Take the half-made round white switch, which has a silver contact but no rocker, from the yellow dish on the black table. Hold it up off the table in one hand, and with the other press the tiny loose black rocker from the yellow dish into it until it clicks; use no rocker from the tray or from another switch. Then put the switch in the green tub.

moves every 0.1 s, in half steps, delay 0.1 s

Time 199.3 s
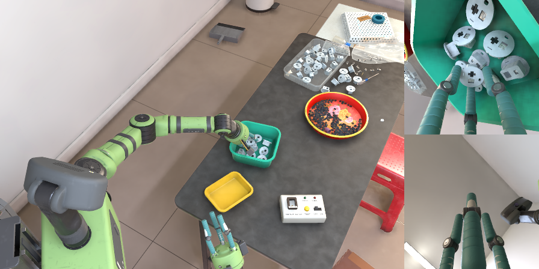C551 R500749379469425559417551522036e455811323 L537818502548581532455555429037e441763474

hold
hold
L500500500500500500514
hold
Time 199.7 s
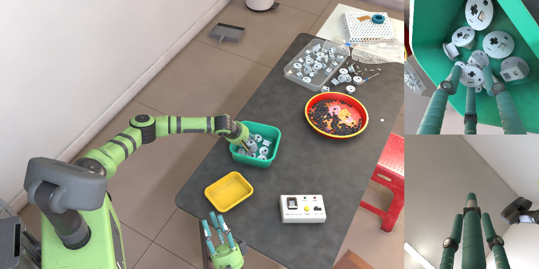C551 R500749379469425559417551522036e455811323 L537818502548581532455555429043e441764474

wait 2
L500498500
hold
L497492499
L492484496
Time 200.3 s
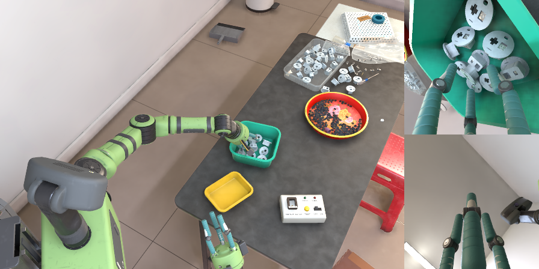C551 R500749379469425559417551522036e455811323 L537818502548582532455555429051e441764474

L486470492
L483456489
L479438484
L474418482
